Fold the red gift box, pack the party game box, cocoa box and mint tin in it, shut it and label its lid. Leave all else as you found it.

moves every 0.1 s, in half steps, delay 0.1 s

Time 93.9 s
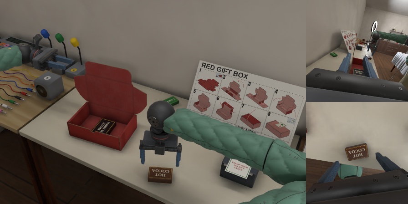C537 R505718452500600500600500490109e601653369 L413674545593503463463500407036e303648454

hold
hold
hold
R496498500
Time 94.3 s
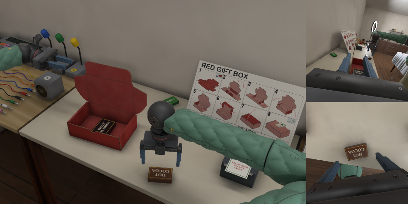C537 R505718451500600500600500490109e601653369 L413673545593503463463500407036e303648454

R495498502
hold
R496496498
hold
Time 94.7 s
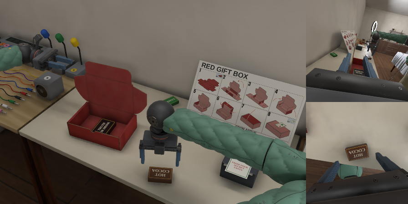C537 R505718452500600500600500490109e601653370 L413674545593503463463500407036e303648454

hold
R499526497
R500556500500500500492
R500572500
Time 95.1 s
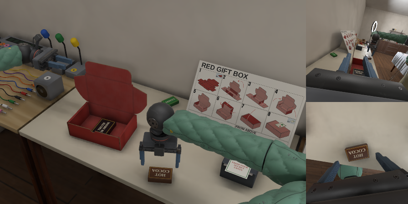C537 R505722451500600500600500490109e601654370 L413673545593503463463500407036e303648454

R498566499
R497546496
R497526496e492508514
hold
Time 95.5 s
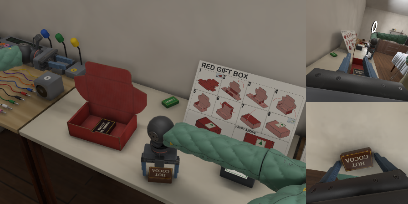C537 R505734452500600500600500490101e600659370 L413674545593503463463500407036e303648454

hold
R498498499
R498498499501500498481
hold
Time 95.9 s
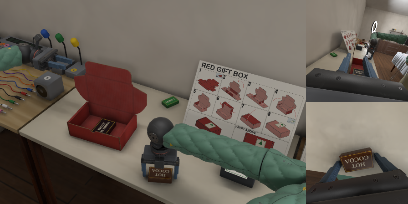C537 R505735452500600500600500490101e600659371 L413674545593503463463500407036e303648454

R498496499500500500500
hold
R498488499
R496472498
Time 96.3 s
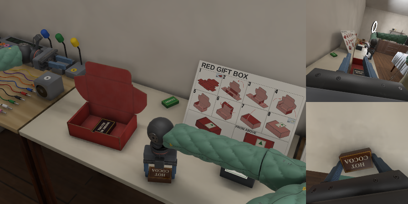C537 R505735452500600500600500490084e600659371 L413674545593503463463500407036e303648454

R496448498
R499422497
R499408497
R498398499
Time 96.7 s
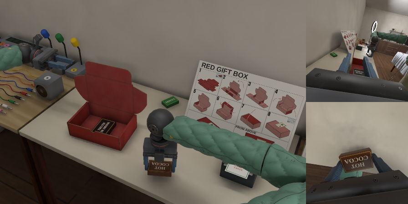C537 R505721452500600500600500490084e601654370 L413674545593503463463500407036e303648454

R496424498e496472512
R498456499e493486512
Re497498510
hold
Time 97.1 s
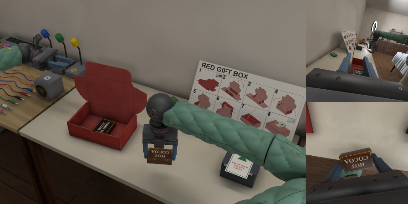C537 R505711452500600500600500490084e601650369 L413674545593503463463500407036e303648454

hold
R461494527503522499500
R422494553504546500500
R397494570506558501500
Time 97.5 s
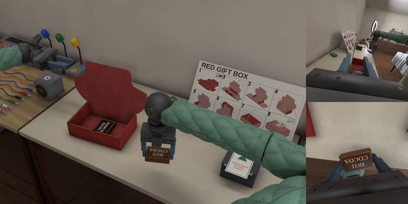C537 R500710455500600501598501480084e600651372 L413673545593503463463500407036e303648454

R402494568505558503500e433500609
R407492564505558503500
R406490561505558503500
R404492557505558503500
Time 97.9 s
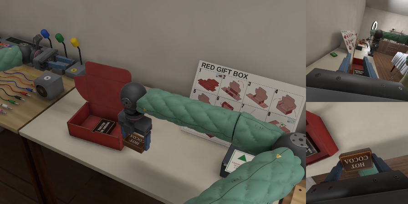C537 R479710471500600505578503438084e584650398 L413674545593503463463500407036e303648454

R402492556504558505500
R403492555503558504500
R405494556500558504500
R408492562500558504500e407502580
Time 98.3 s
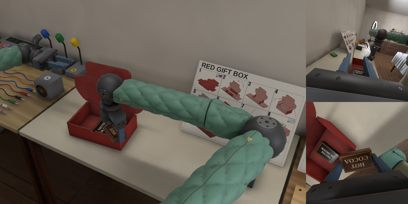C537 R461709482500600506551505414084e572651412 L412674545593503463463500407036e303648454

R415492570500558504500
R423490577499558502500
R429494582496558503500
R433496587496558503500
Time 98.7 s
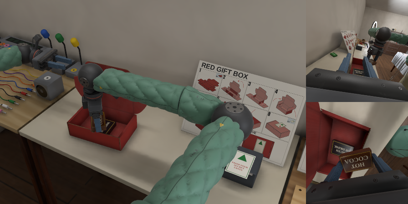C537 R444708497500600504512504401084e554651427 L412674545593503463463500407036e303648454

R438502587496558503500
R444518579496558500500
R455538567496554500500
R476552537497534501500
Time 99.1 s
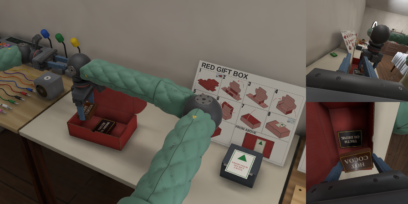C537 R431711515501600500471500404084e535652438 L412674545593503463463500407036e303648454

R493556512
R505558498
R506556497
R504556497
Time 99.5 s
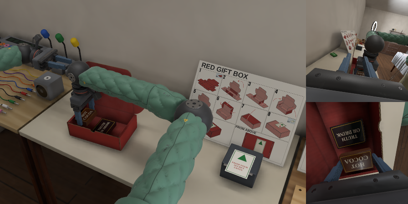C537 R429723518500600499462499408084e529659440 L412674545593503463463500407036e303648453

R501552498
R504538497
R508522493502500501510
R507506495
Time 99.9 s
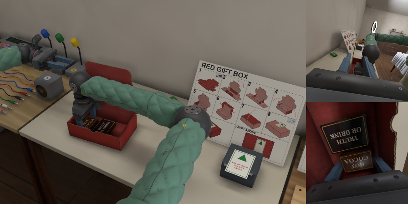C537 R430734518500600499462500408085e529665440 L412674545593503463463500407036e302648453

hold
hold
hold
hold
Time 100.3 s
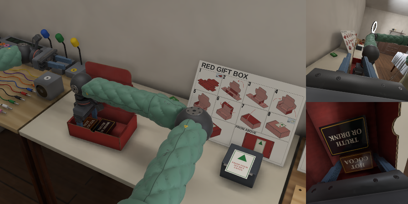C537 R430734518500600500462500408094e530665439 L412674545593503463463500407036e303648453

R504496497
hold
hold
hold
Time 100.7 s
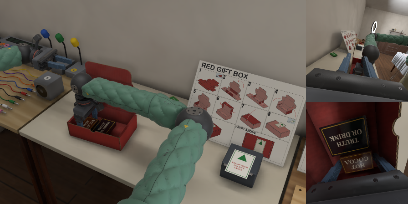C537 R431734518500600500462500408094e530665439 L412674545593503463463500407036e303648454

hold
hold
R504498497
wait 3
R501452498
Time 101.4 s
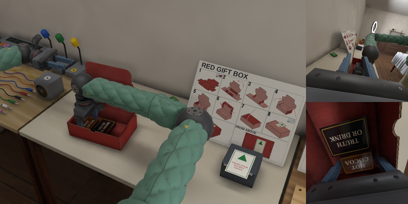C537 R431734518500600500462500408094e530665439 L412674545593503463463500407036e303648453

R502408496501500498500
R506374494511504497500
R513372484519506494503
R527374471523510494500
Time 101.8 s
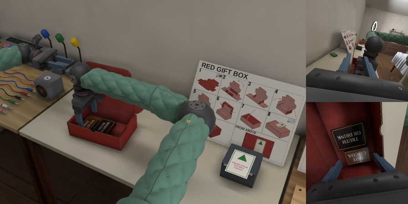C537 R431719517501600502461503408094e532657439 L412674545593503463463500407036e302648453

R538382455525510495500e549438476
R545390440525510495500e558438468
R551392434525510495500
R561400437522512496500
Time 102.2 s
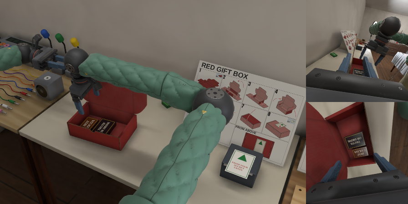C537 R438695509506598520455521413097e544642433 L412673545593503463463500407036e303647454

R572402450520512497503
R591416474516512500500
R607436503512512502500
R618456534510512503500
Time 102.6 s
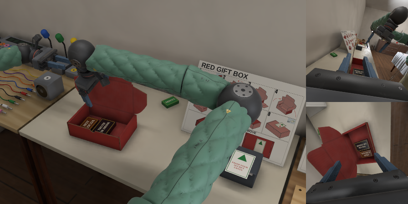C537 R455674499510593535448535422100e562632419 L412673545593503463463500407036e303648454

R616476555505512503503
R610494570503512504500e531516476
R605504579500512504500e519516485
R602512582497514505500e505520498
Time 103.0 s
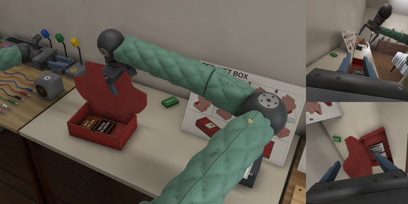C537 R478671511510592537441536428103e571633411 L412674545593503463463500407036e303648454

R596518583494514508503e496524507
R592524583489514508500
R592532583486514509500
R584544584484514509500
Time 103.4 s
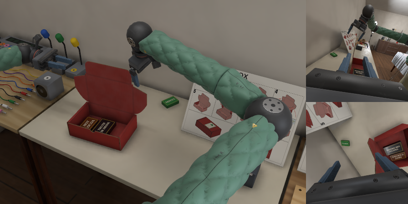C537 R498675529509595530432528432106e570637412 L412674545593503463463500407036e303648454

R572552582482514508503
R557568580477514508500
R540584574476514507500
R525600568475516509500
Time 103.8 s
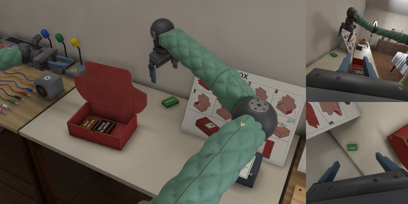C537 R512686543505598517425515436109e564642419 L413674545593503463463500407036e303648454

R512608558476514507500
R503618545484510505500
R499612531493504501500
R499576515
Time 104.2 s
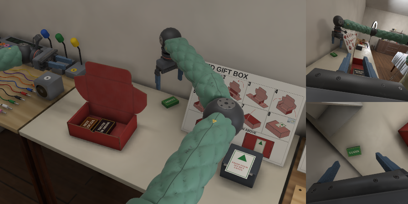C537 R517711557500600500418500442109e545655433 L412674545593503463463500407036e302648453

R498524504
hold
hold
hold
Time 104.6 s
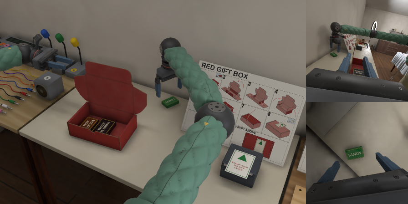C537 R516718559500600499418500442109e543656433 L412673545593503463463500407036e302648453

hold
R496530498500502500500
R495558497
R496574495
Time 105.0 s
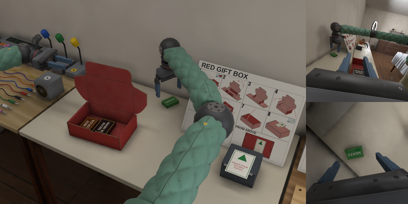C537 R516720559500600500418500443109e543657434 L412674545593503463463500407036e302648453

R500566496502500501500
R502546496
R502526496
R499504497
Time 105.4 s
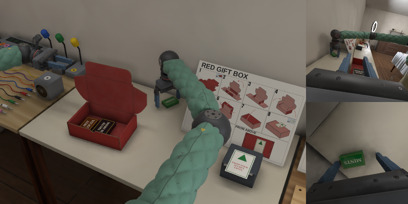C537 R516734559500600500418500443109e542664434 L412674545593503463463500407036e302648453

hold
R499498497500500500460
R499498497500500500460
R499498497500500500460
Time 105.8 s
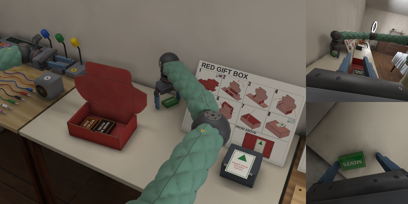C537 R515735559500600500418500443109e541665434 L412674545593503463463500407036e302648453

R502496496500500500460
hold
hold
R499492497
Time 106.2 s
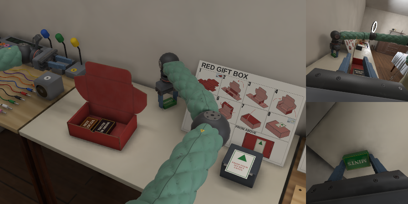C537 R516735559500600500418500443069e541665434 L412674545593503463463500407036e302648453

R499480497
R499462497
R500434496
R501412498
